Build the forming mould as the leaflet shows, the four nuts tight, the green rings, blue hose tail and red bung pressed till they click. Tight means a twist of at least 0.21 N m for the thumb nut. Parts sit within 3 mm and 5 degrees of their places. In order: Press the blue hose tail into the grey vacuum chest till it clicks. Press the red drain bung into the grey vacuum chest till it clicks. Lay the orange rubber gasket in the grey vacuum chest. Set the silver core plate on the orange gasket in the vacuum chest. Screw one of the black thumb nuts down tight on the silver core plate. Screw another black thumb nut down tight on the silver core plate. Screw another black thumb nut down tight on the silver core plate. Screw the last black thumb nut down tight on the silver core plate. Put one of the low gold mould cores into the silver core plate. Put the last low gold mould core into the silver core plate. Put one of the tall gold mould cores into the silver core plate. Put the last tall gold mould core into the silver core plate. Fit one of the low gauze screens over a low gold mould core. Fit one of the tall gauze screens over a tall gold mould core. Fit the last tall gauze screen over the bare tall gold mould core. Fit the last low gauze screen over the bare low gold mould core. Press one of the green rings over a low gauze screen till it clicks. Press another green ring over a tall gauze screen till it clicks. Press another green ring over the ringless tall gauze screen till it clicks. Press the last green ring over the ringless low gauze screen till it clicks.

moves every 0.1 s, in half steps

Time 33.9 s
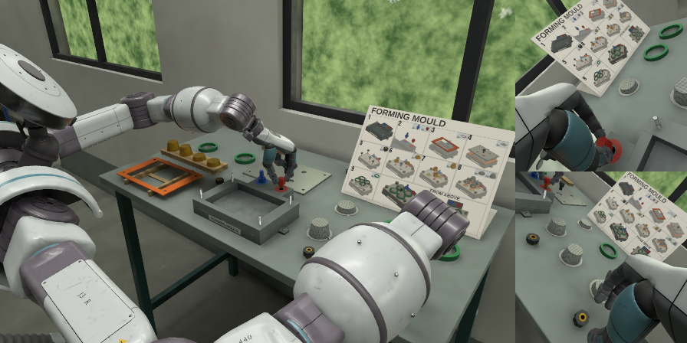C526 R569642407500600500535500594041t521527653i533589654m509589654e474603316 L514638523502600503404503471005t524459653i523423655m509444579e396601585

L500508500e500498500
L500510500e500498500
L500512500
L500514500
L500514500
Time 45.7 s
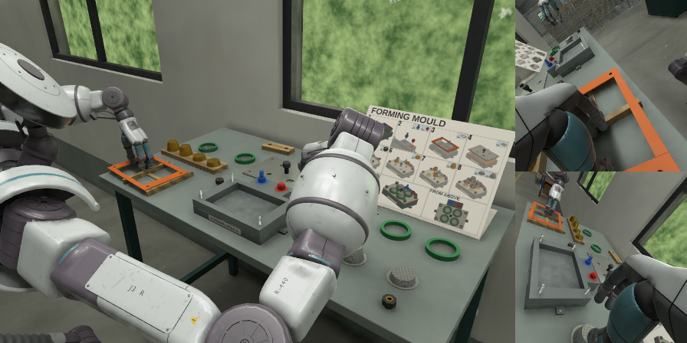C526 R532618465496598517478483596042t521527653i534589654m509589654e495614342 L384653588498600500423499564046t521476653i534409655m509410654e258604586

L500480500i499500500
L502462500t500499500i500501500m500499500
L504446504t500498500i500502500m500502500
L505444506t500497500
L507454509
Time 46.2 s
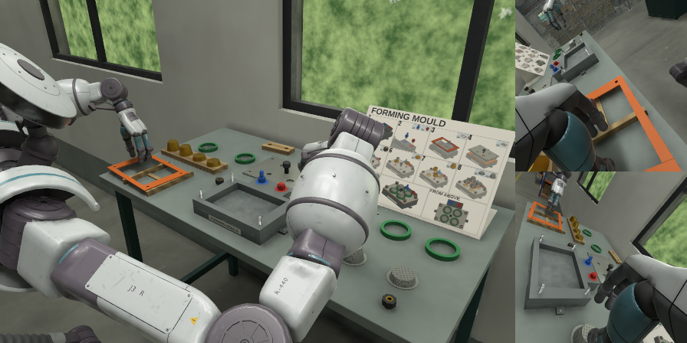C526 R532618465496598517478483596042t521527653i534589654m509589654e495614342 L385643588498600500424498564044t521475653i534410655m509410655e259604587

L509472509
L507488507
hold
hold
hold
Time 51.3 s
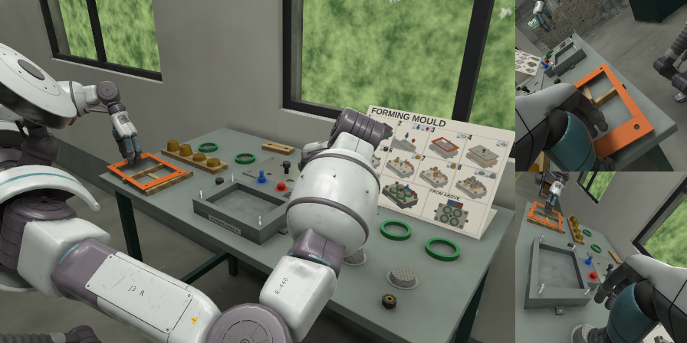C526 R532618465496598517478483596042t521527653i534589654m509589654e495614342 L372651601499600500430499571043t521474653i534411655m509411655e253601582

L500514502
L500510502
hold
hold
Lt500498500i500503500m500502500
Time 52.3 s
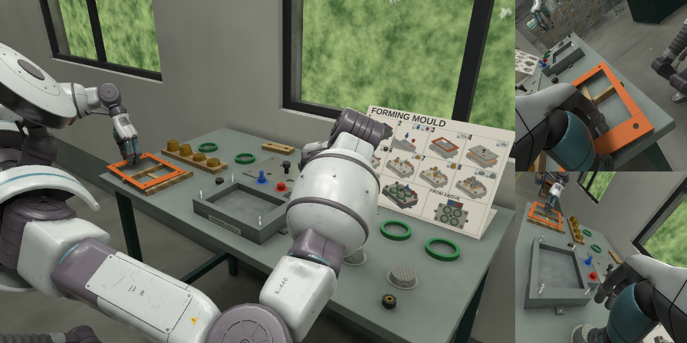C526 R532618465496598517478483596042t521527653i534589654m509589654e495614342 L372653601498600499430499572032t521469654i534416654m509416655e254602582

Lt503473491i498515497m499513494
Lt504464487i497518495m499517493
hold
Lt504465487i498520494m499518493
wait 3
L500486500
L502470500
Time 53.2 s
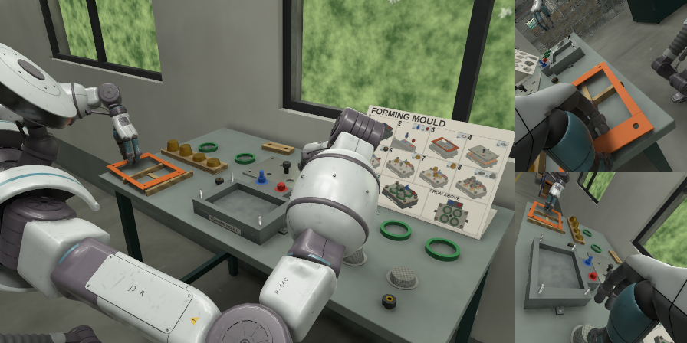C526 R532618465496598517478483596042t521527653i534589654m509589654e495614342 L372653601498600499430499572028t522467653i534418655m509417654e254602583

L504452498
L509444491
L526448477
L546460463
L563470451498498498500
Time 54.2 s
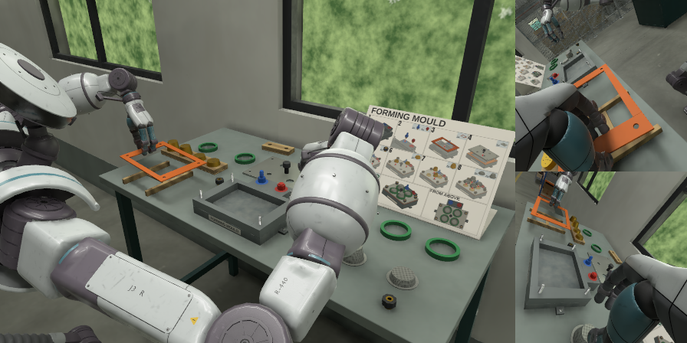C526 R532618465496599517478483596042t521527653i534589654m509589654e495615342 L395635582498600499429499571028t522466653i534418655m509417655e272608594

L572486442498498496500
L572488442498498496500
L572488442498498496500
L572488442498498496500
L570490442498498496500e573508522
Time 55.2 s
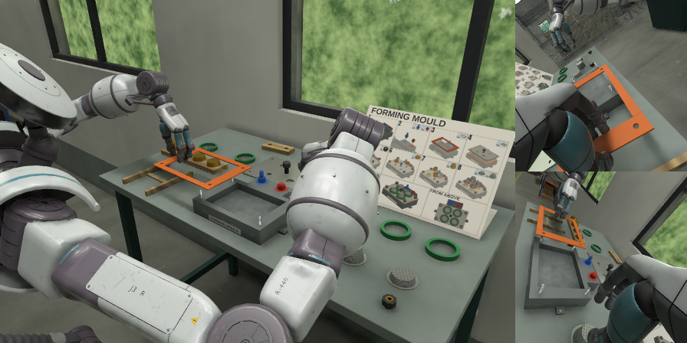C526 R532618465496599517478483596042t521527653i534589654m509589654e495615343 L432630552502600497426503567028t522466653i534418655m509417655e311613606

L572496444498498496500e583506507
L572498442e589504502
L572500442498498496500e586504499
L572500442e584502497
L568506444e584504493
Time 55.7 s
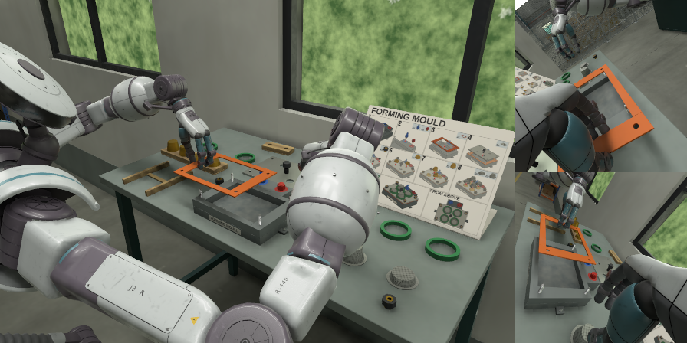C526 R532618465496599517478483596042t521527653i534589654m509589654e495614342 L450630538503600496425505566028t522466653i534418655m509417655e335614607

L565508447500498496500e579504489
L555512454e565506489
L544516463e546508493
L530516477
L517516488
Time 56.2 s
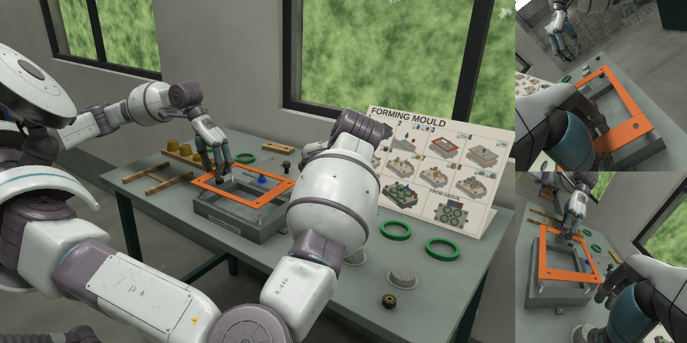C526 R532618465496599517478483596042t521527653i534589654m509589654e495615342 L463633527504600496425506566028t522466653i534418655m509417655e351615604

L508510495498500498500
hold
L500500500
hold
hold
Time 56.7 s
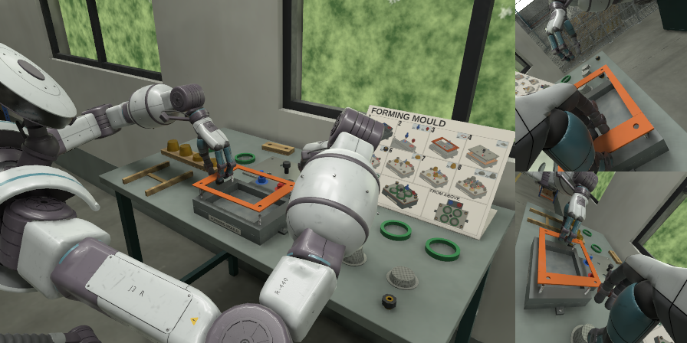C526 R532618465496598517478483596042t521527653i534589654m509589654e495614342 L464634526504600495425506566028t522466653i534418655m509417655e351616604

L500504498
L498508498498498500500
L498510496496498500500
L498508496496500500500
L498510496496500500500
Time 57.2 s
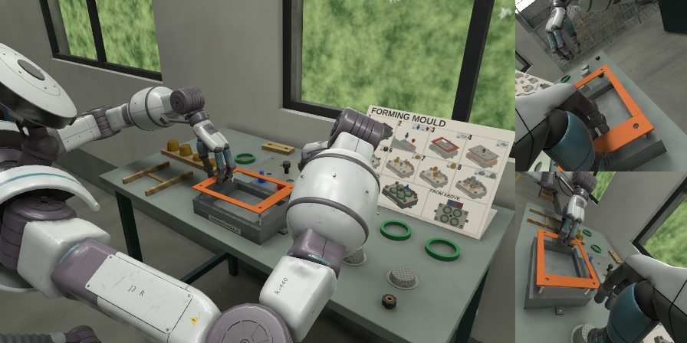C526 R532618465496598517478483596042t521527653i534589654m509589654e495615342 L464637525504600493424507565028t522466653i534418655m509417655e351617604

L498510496
L498508498498500502500
L500506500
L500506500
L500506500
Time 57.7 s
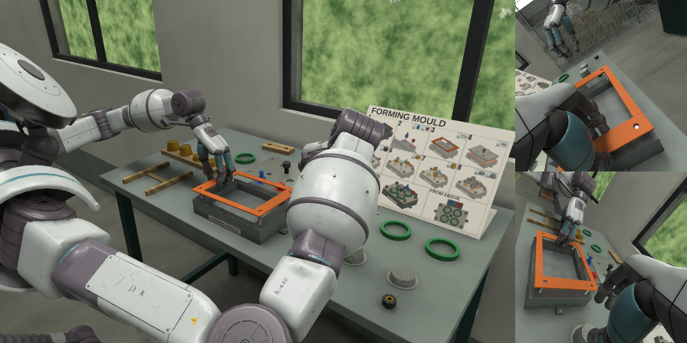C526 R532618465496598517478483596042t521527653i534589654m509589654e495614342 L464639525503600492424507565028t522466653i534418655m509417655e351619604

L500506500
L500506500
L500506498
L502504498
L502504500
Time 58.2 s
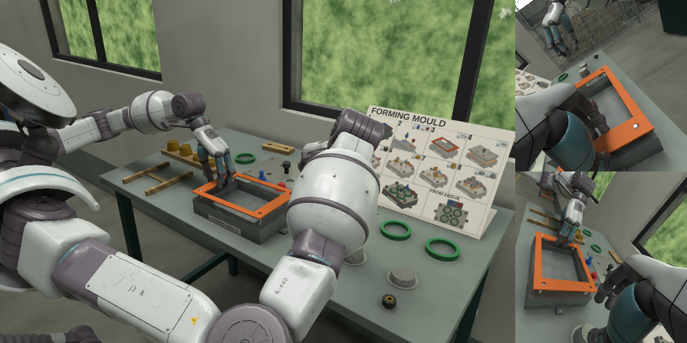C526 R532618465496598517478483596042t521527653i534589654m509589654e495614342 L464640525503600492424507565028t522467653i534418655m509418655e351619604

L500504500502500502500
L500504500
L500502500502500502500
L500504500502500502500
L500504500502500502500
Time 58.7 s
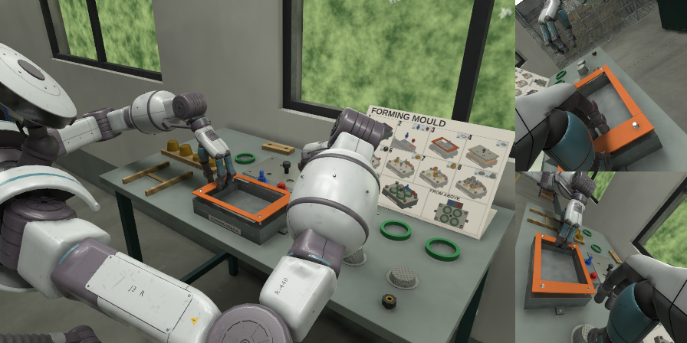C526 R532618465496598517478483596042t521527653i534589654m509589654e495615342 L464641525501600495424504565028t522467653i534418655m509417655e352619604

L500506500
L500508500500500502500
L500510500t504465488i497521493
L500510500
L500510500
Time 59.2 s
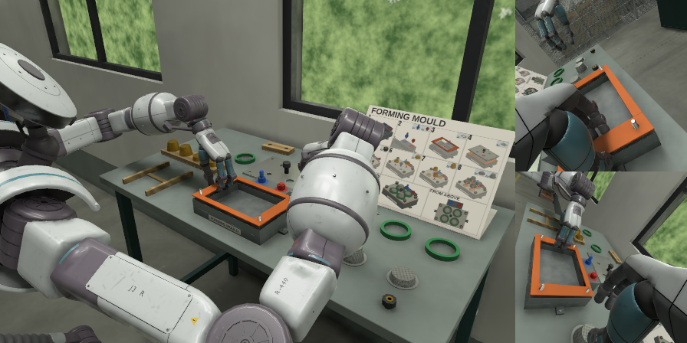C526 R532618465496598517478483596042t521527653i534589654m509589654e495614342 L464644525499600495424502565028t522467653i534418655m509417655e352620604

L500508500
L500508500
L500508500
L500506498
hold
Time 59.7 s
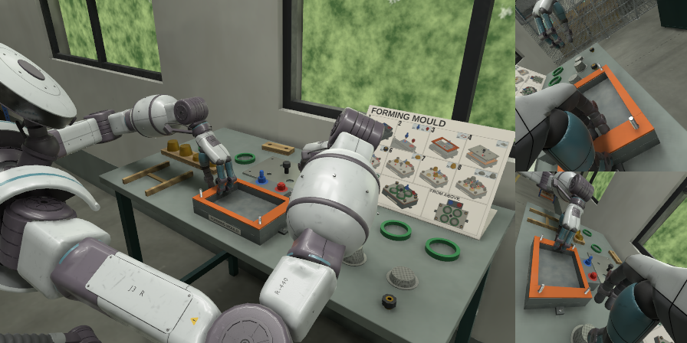C526 R532618465496598517478483596042t521527653i534589654m509589654e495615342 L464646525499600495424502565028t521467653i534418655m509418655e352621603

L500500500500500500500
hold
Lt503473492i497516495m499513495
L500500500500500500500t501491498i499505499m500505499
Lt500501500i501500500m500499500
Li501499500
hold
Lt500500499i500499500m500499500
Lt500502500i500497500m500497500
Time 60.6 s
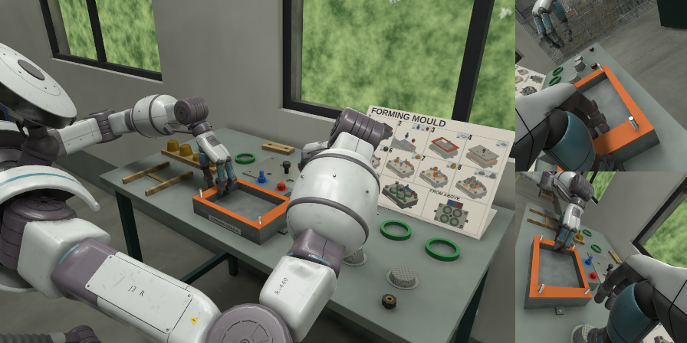C526 R532618465496598517478483596042t521527653i534589654m509589654e495615342 L464646525499600496424502565033t521469653i535416655m509415655e352621603

Lt500506500i499493500m500493500
Lt500510500i499491499m500491499
Lt500508500
Lt500504500i500496500
Lm500499500
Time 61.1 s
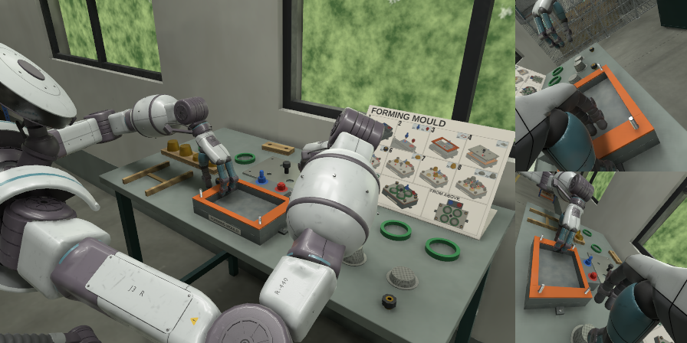C526 R532618465496598517478483596042t521527653i534589654m509589654e495615342 L464646525499600496424502565052t521479653i534406654m509406654e352621603

L500496500
L500478500e502482502
L502458500t500498500i500502500m500501500
L507444505500498500500t500495500i500505500m500504500
L518444514500496500500
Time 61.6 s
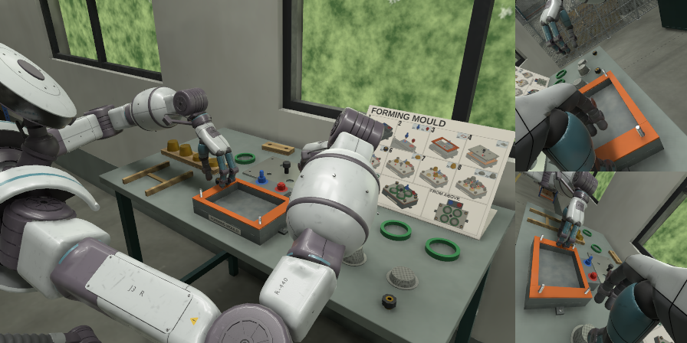C526 R532618465496598517478483596042t521527653i534589654m509589654e495614342 L465637526499600496423502564047t521476653i534409655m509408654e353617604

L543450540502494500500i500502500m500501500
L567460561502492500500t501489498i499505499m500505499e535474492
L585470577502488500500t500499500i500501500m500502500e537474492
L592478582502484500500t500496500i500503500m500503500
L594488586504480500500t499504501i500498500m500499501
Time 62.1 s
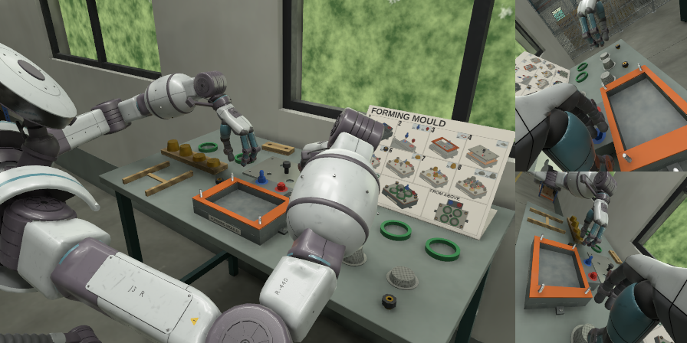C526 R532618465496599517478483596042t521527653i534589654m509589654e495615342 L483628542499600496417501556037t522470653i534413654m509412654e362611602

L594492586504480500500t500503501e550486482
L594498586504478500500i500498500e548480483
L594502588506478497500e550480480
L594510588506482497500
L592514584504484498500
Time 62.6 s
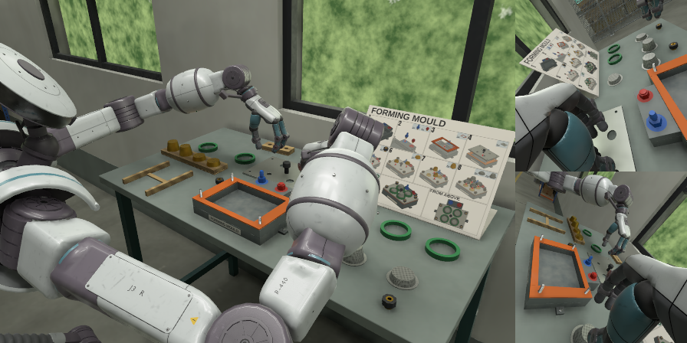C526 R532618465497599517478483596042t521527653i534589654m509589654e495614342 L507628565499600498409500542042t521473653i534411654m509411655e376607596

L581522574504486498500
L567528559504490498500e544496477
L543530540504494498500e529500485
L523528524504496500500
L509518509
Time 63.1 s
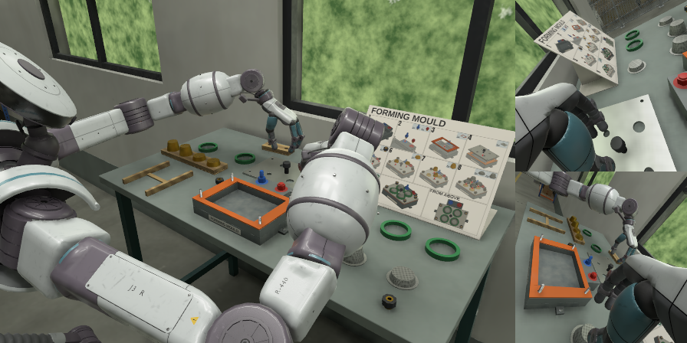C526 R532618465496599517478483596042t521527653i534589654m509589654e495614342 L520634576499600499406499535042t521473653i534411654m509411655e387607591

hold
hold
hold
L503516490
L506532479
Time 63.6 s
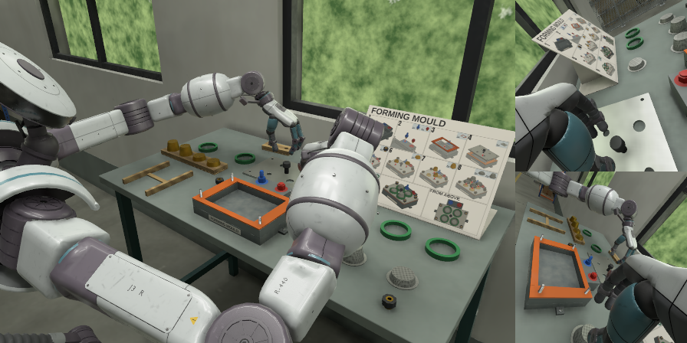C526 R532618465496598517478483596042t521527653i534589654m509589654e495614342 L520636575499600500406499535042t521473653i534411654m509411655e387608591

L507542475
L506538481502498500500
L503542490
L502548496500500500500
L500546500
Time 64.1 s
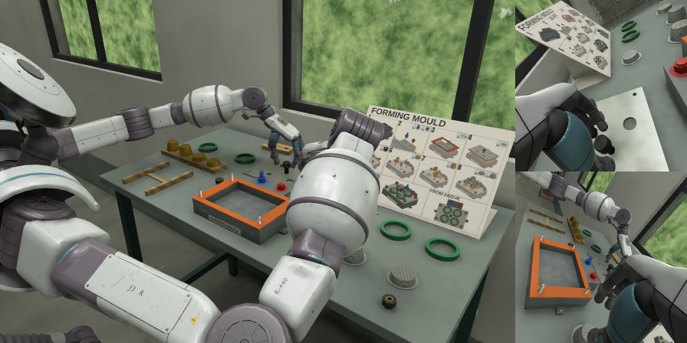C526 R532618465496598517478483596042t521527653i534589654m509589654e495614342 L521648572499600501406499535042t521473653i534411654m509411655e387614590

L500532500
L500516500
hold
L500500500
Lt500497500i500501500m500502500e498492502
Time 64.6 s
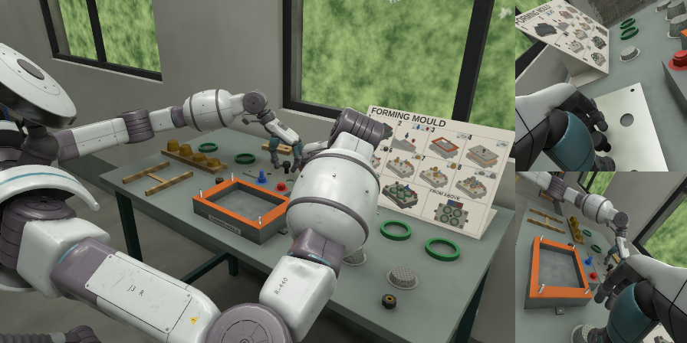C526 R532618465496598517478483596042t521527653i534589654m509589654e495614342 L521651571499600501406499535042t521473653i534411654m509411655e387617590

Lt500494500i500504500m500505500
Lt500494500i500504500m500505500
Lt500495500i500504500m500505500
Lt500495500i500504500m500505500
Li500504500m500505500
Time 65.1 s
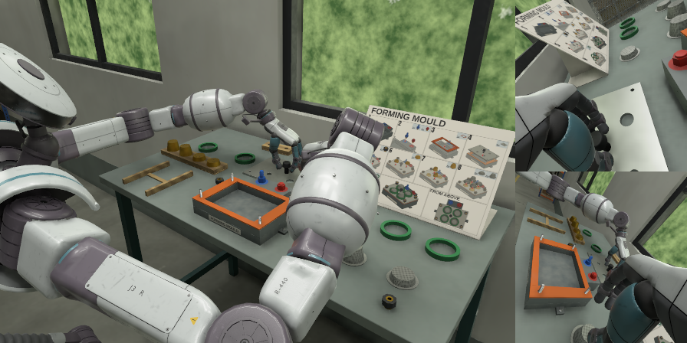C526 R532618465496598517478483596042t521527653i534589654m509589654e495614342 L521651572499600501406499535027t522465653i534417654m509419655e387616591

Lt500496500i500504500m500505500
Lt500496500i500504500m500501500
Lt500495500i500504500
Lt499495499i500504500
Lt500499499i499500500m500502499
Lt500493498i499503499m500505498
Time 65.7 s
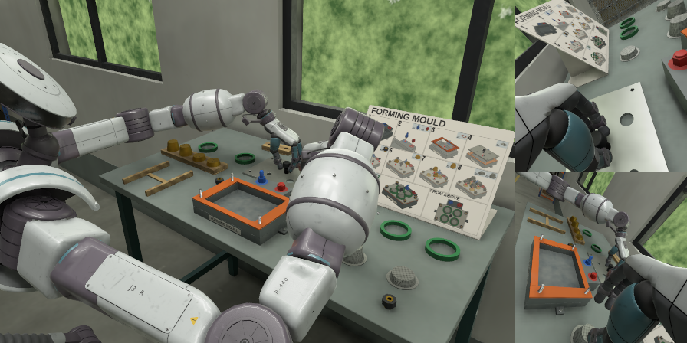C526 R532618465496598517478483596042t521527653i534589654m509589654e495614342 L521651572499600501406499535019t522460653i533421655m509420655e387616590

Lt501487496i499506498m500508497
Lt502483495i499508498m500509497
hold
Li499507498
Li499507498
Lt501486496
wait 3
L500492498
L500490498
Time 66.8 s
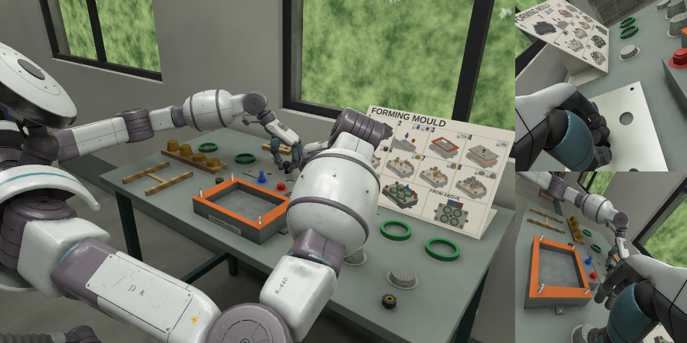C526 R532618465496599517478483596042t521527653i534589654m509589654e495614342 L521651572499600501406499535014t522457653i533423654m509423654e387616590

hold
hold
hold
L498482500
L498476500
L500466498
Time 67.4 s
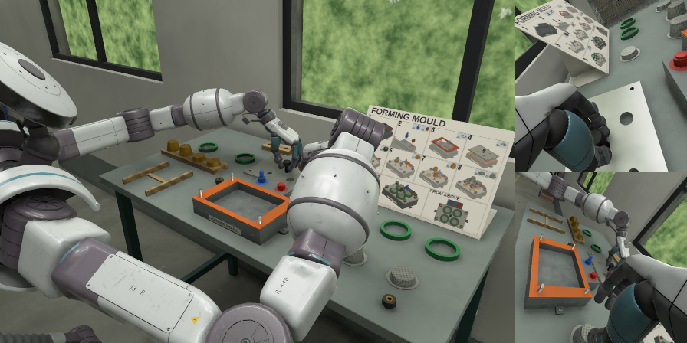C526 R532618466496599517478483596042t521527653i534589654m509589654e495614342 L521650572499600501406499535014t522457653i533423654m509423654e387615590

L500456498
L498442496
L495432492
L490422481
L483416470e496458504
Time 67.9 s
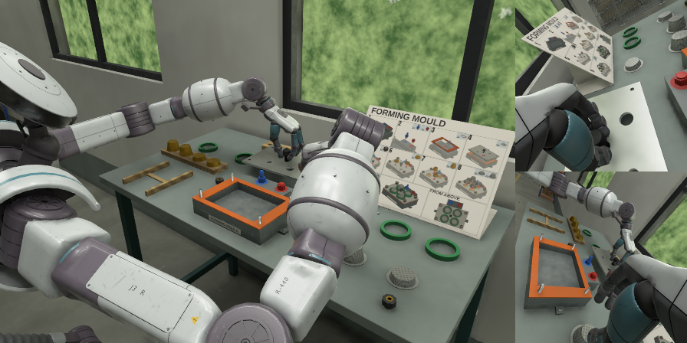C526 R532618466496599517478483596042t521527653i534589654m509589654e495614342 L521637570499600501406499535014t522457653i533423654m509423654e388610590

L475414454e489456507
L468422443e487462507
L462434432e485470508
L459446424498502500500e485476508
L457458420e485482508
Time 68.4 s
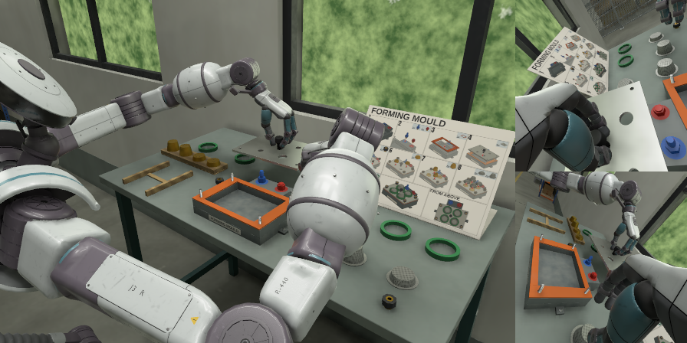C526 R532618465496598517478483596042t521527653i534589654m509589654e495614342 L513621555500600501406499535014t522457653i533423654m509423654e384601592

L455466418e485486508
L455476416e483488508
L454482414500502500500e489490505
L454488414e489492505
L452492413498502500500e494494503
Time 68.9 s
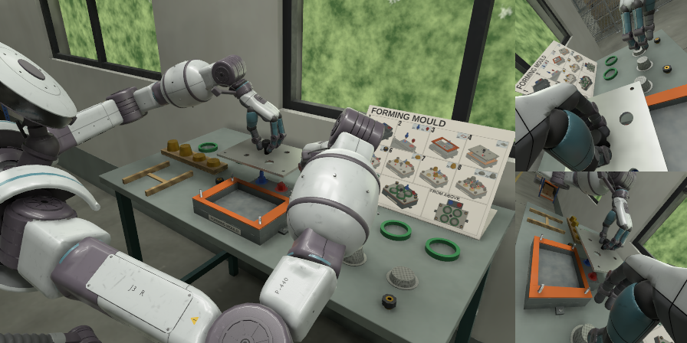C526 R532618465496598517478483596042t521527653i534589654m509589654e495614342 L501617534500600501407500536014t522457653i533423654m509423654e381599594

L452498415e494496503
L455504416e500498500
L457512418e502500500
L459516422e506500497
L465520435e506506497
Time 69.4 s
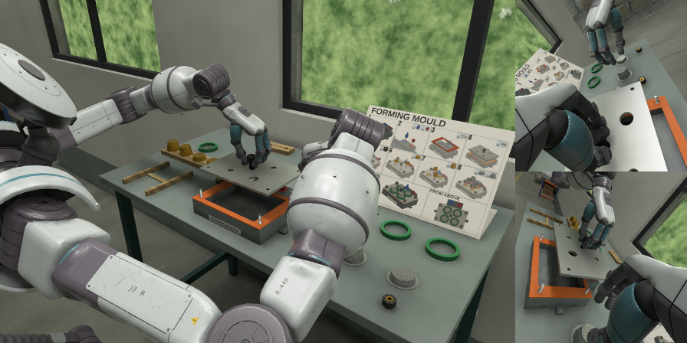C526 R532618465496598517478483596042t521527653i534589654m509589654e495615342 L490620513500600501407500536014t522457653i533423654m509423654e381598594

L472522451e502508500
L481522470e502512500
L490516483e498508502
L495508494e498508502
L498498498e500500500
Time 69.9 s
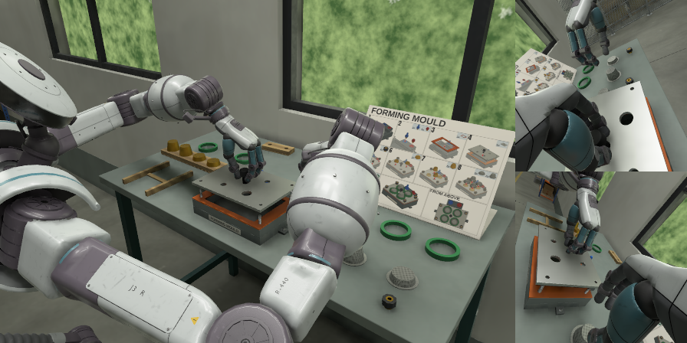C526 R532618465496598517478483596042t521527653i534589654m509589654e495614342 L486626506500600501407500536014t522457653i533423654m509423654e381601594

Le500498500
hold
hold
hold
L500496500
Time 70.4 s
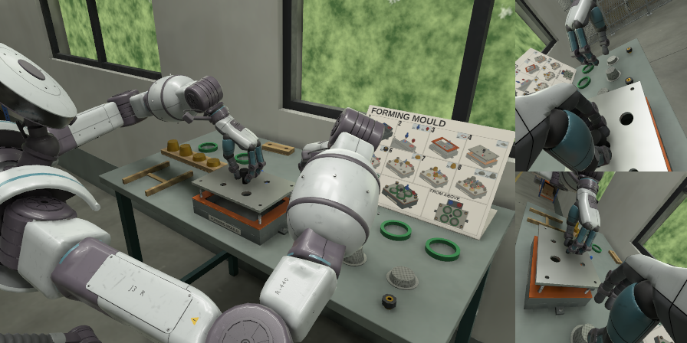C526 R532618465496598517478483596042t521527653i534589654m509589654e495614342 L486626506500600500407500536014t522457653i533423654m509423654e381601594

L498498500
hold
hold
hold
L498498500498500498500
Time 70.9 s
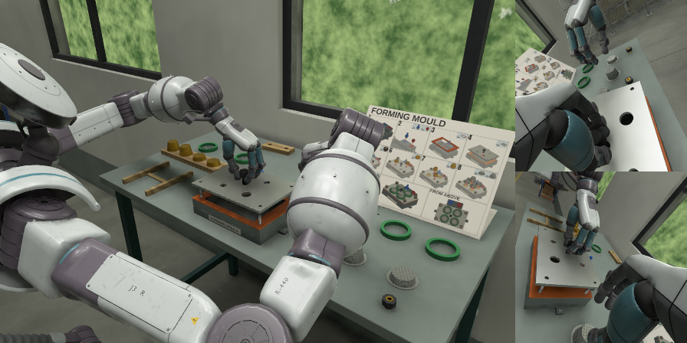C526 R532618465496598517478483596042t521527653i534589654m509589654e495614342 L486627506500600500407500536014t522457653i533423654m509423654e381601594

L496504502
L494510505498498498500t500487495i499508497m499507497
L494508505498498498500
hold
hold
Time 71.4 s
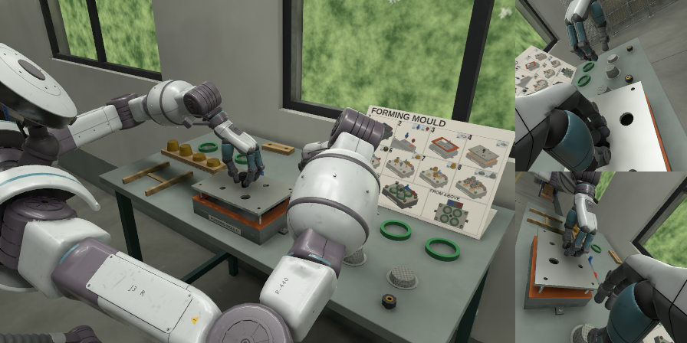C526 R532618466496599517478483596042t521527653i534589654m509589654e495614342 L485630507501600499406501535013t521457652i534423654m509424654e379604595

L498492498
L498494498
hold
hold
hold
L500494496500498498500
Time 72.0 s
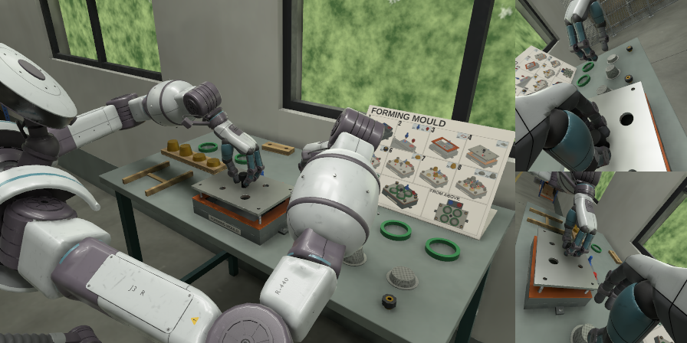C526 R532618465496599517478483596042t521527653i534589654m509589654e495614342 L485630507501600499406501535013t521457652i534423654m509424654e379604595

L499496494502496498500
L500498496
L500498498
L498498500
L498500500e496498502
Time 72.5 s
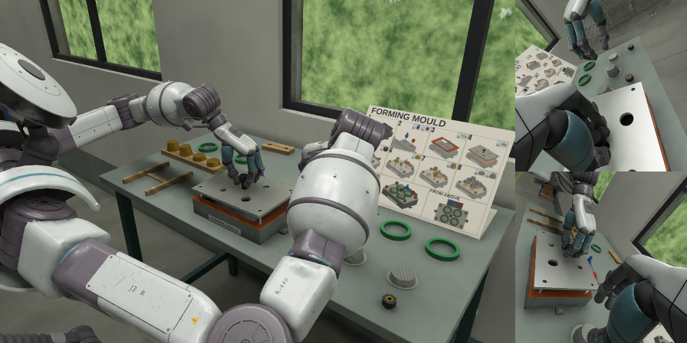C526 R532618465496598517478483596042t521527653i534589654m509589654e495614342 L485631506502600499406502534013t521457652i534423654m509424654e379605595

L498500500e496498502
L500500500e496498502
L500498498
L500498498
L500498498500500502500
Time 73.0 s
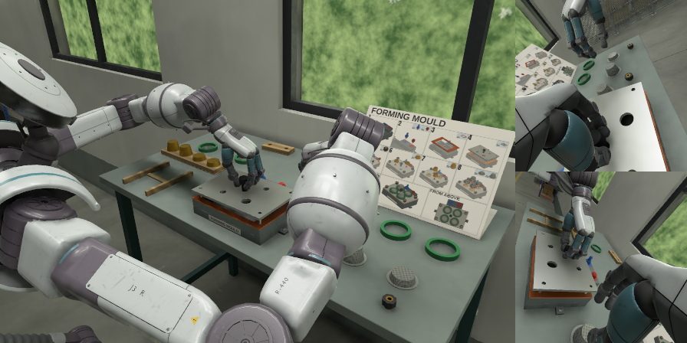C526 R532618465496598517478483596042t521527653i534589654m509589654e495614342 L485633506502600499406502534013t521457652i534423654m509424654e379605595

L500500498502500504500t502487497
L500504498
L500506498502500502500
L500506500502500502500
L500504500
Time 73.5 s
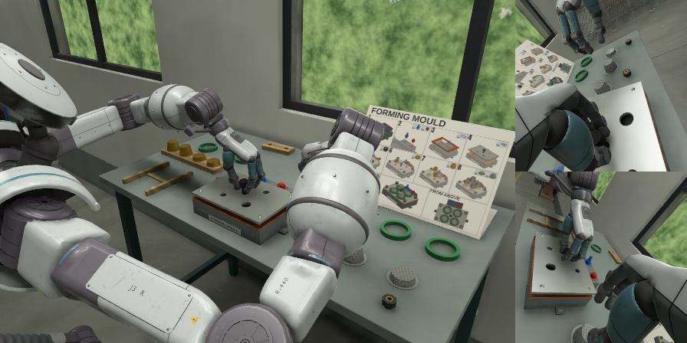C526 R532618465496599517478483596042t521527653i534589654m509589654e495614342 L485635506499600501406498534013t521457653i534423654m509424654e381605594

L500504498
L498502498
L498504498
L500504500
L500504500
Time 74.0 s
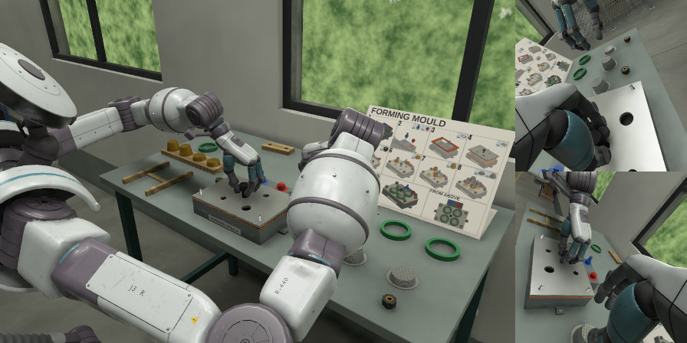C526 R532618465496599517478483596042t521527653i534589654m509589654e495614342 L485638506498600502406498534013t521457653i534423654m509424654e381606594

L500502500
hold
hold
Lt502486496i499508498m500507498
hold
L500494500
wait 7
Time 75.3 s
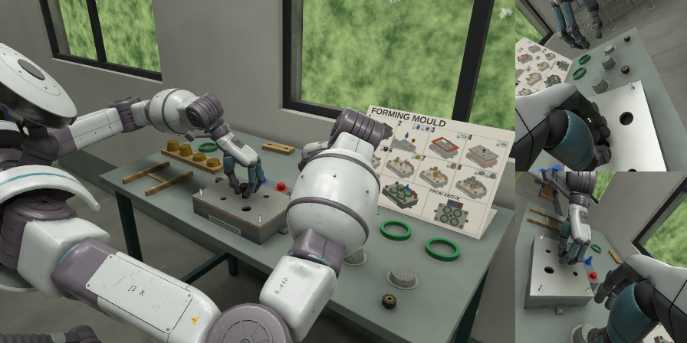C526 R532618465496598517478483596042t521527653i534589654m509589654e495614342 L485639506499600502406498534011t522456653i534425654m509425654e380607594

R512504481500504500500 Lt501489497i499506498m500505498
R525510457498508500500 L500500500t500496499i499502499m500502499
R544516427496512498500 Lt500501500i500499500m500499500
R558524407494518499500
R567528396492526499500 Lt500501500i500499500m500499500
